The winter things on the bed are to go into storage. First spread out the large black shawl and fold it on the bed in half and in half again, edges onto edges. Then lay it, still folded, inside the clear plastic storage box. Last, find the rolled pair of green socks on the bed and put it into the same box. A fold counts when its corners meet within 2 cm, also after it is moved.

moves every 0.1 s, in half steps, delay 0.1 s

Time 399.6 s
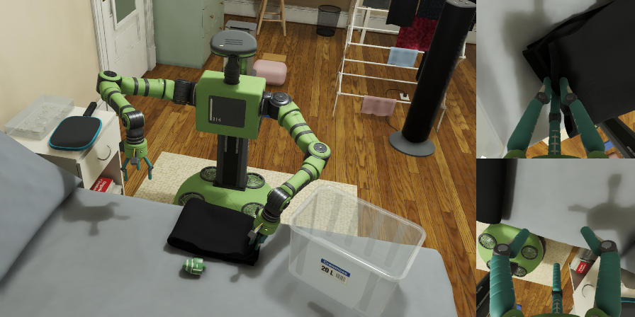C536 R419758580503599486423493436089e381698648 L532792530473596500405474514016e587730587

hold
hold
hold
hold
hold
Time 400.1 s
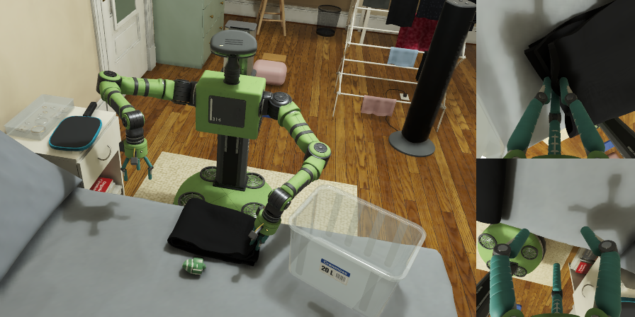C536 R419758580503599486423493436089e381698648 L532792530474596500405474514016e587730587

hold
L503502501501500497510
L506504498499500496527
L513504498499500491500
L519502497498500487522
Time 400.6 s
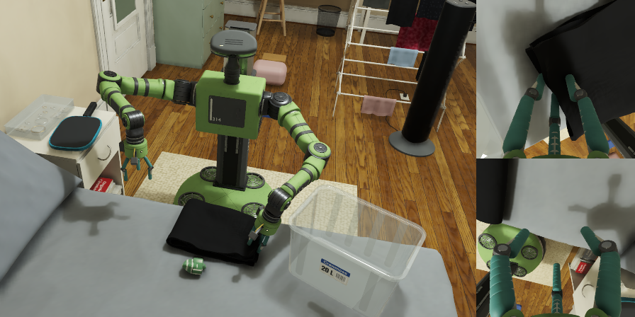C536 R419758580503599486423493436089e381698648 L533792530476597500404476514043e587730587

L522502497498500482500
L521498495498500482524
L508474483497496485500
L492446470498490487525
L475442449499482484500
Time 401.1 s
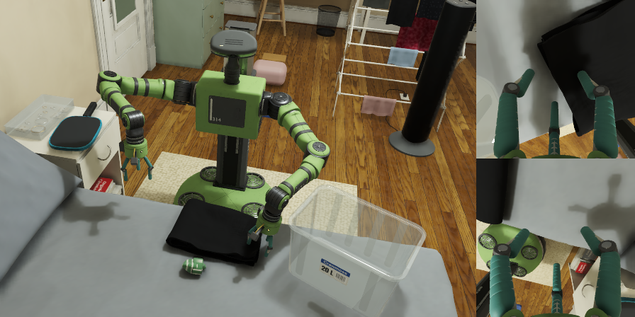C536 R419758580503599486423493436089e381698648 L536789527487599498402487512087e584727585

L470456438499476481513
L471478440499478481500
L478490452500482486500
L487496473499488491500
hold
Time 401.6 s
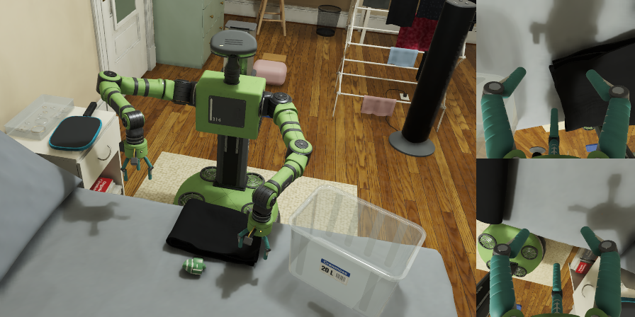C536 R419758580503599486423493436089e381698648 L531783517499600497400498498100e565723580

hold
hold
hold
L504508531502508513500e562504514
L510516565502516528500e616514528
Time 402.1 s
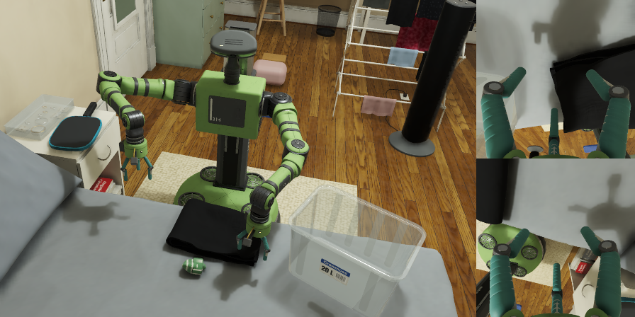C536 R419758580503599486423493436089e381698648 L530783517498600496400498498100e566723580

L518522594503522537500
L516524603502522539500
L513536595503520534500
L509550581503516527500
L506562559504510517500
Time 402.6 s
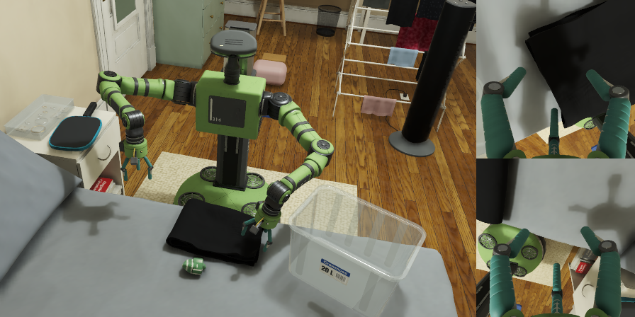C536 R419758580503599486423493436089e381698648 L534790536474596500404474512100e593729590

L501562538502506511500
L499552520
L498536508
L499518503
hold
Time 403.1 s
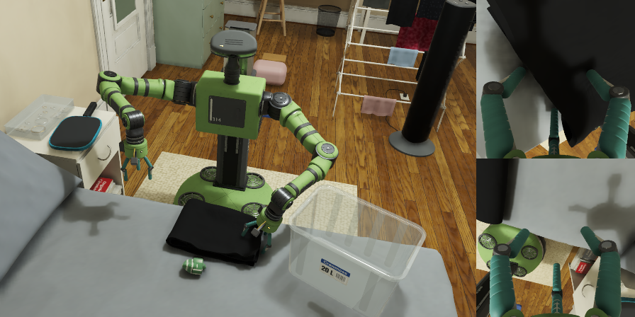C536 R419758580503599486423493436089e381698648 L534799541469595502406469514101e596734593

hold
L494502502501500504488
L488496501502500511475
L482492502503500515500
L477498501502500518490
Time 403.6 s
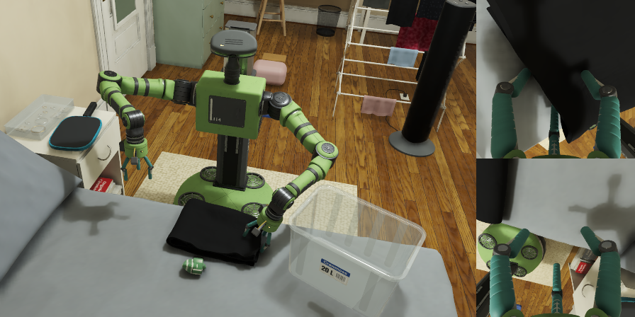C536 R419758580503599486423493436089e381698648 L533797541466594503407466514078e596734593

L475500502502500518490
L472498505501500519490
L467500505502498521490
L470502506503498522490
L472502505504498524490
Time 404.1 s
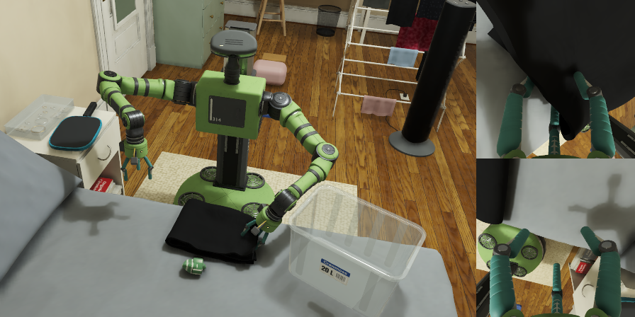C536 R419758580503599486423493436089e381698648 L529796542454589505412454513060e596736594

L473502503502500525490
L476502504501500519490
L478500503499500510490e500502500
L483500504501500504490
L489500502501500502490
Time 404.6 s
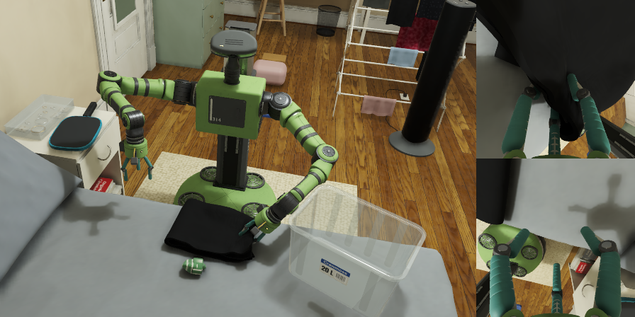C536 R419758580503599486423493436089e381698648 L525796542445583506418444513041e597737595

hold
L497504499500500500490
L497504499500500500490
L498504501500500500490
L498504501500500500490
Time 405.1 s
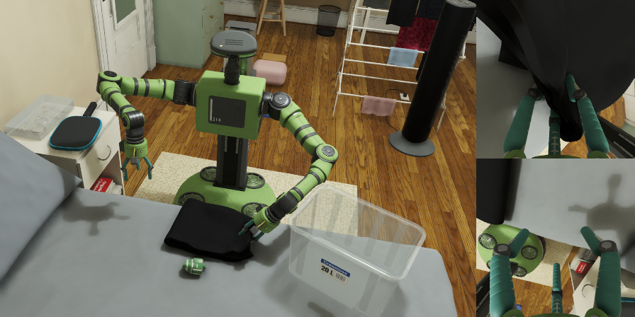C536 R419758580503599486423493436089e381698648 L524795542444583506418444513035e597737595

L500506500500500500490
L500506500500500500490
L500506500502500499490
hold
hold
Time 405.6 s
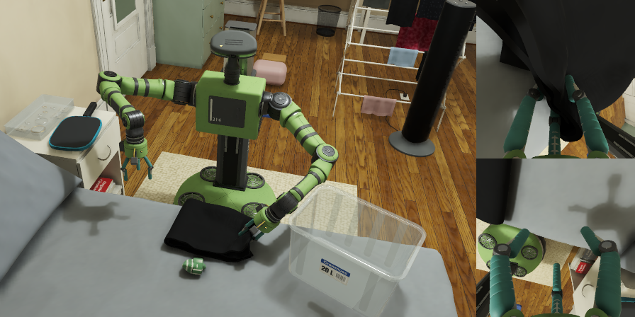C536 R419758580503599486423493436089e381698648 L524795542444583506418444512034e597737595

hold
hold
hold
hold
hold
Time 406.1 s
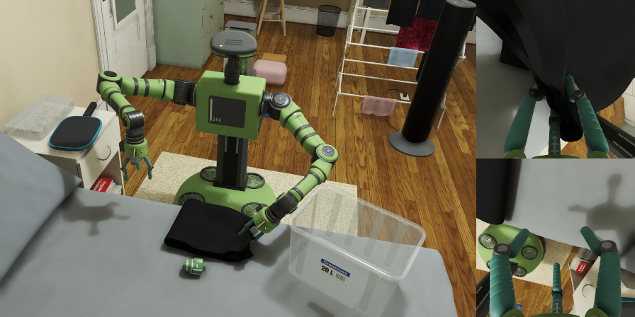C536 R419758580503599486423493436089e381698648 L524795542444583507418444512034e596737595

hold
hold
hold
hold
hold
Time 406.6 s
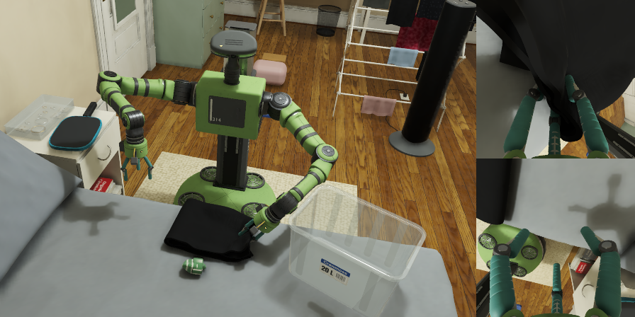C536 R419758580503599486423493436089e381698648 L524795542444583507418444512034e596737595

hold
hold
hold
hold
hold
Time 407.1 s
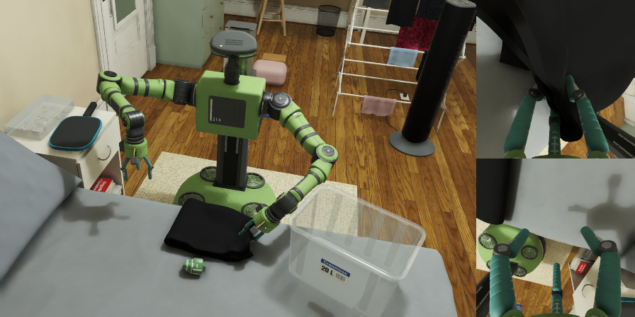C536 R419758580503599486423493436089e381698648 L524795542444583507418444512034e596737595

hold
hold
hold
hold
hold
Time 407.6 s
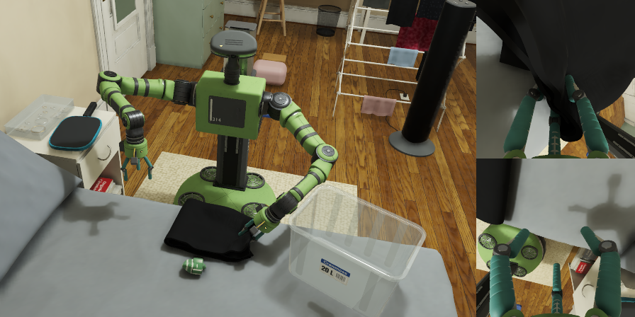C536 R419758580503599486423493436089e381698648 L524795542444583507418444512034e596737595

hold
hold
hold
hold
hold
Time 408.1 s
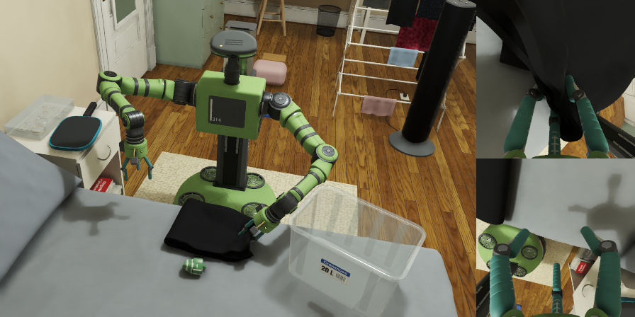C536 R419758580503599486423493436089e381698648 L524795542444583507418444512034e596737595

hold
hold
hold
hold
hold
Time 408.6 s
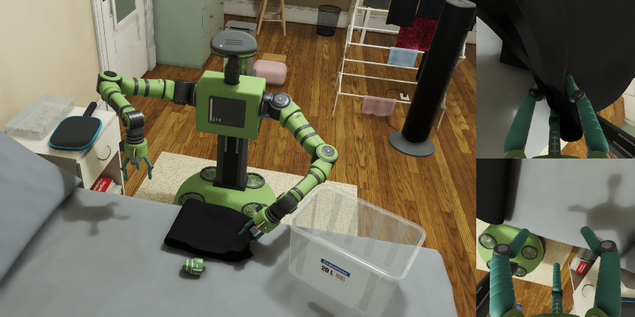C536 R419758580503599486423493436089e381698648 L524795542444583507418444512034e596737595

hold
hold
hold
hold
hold
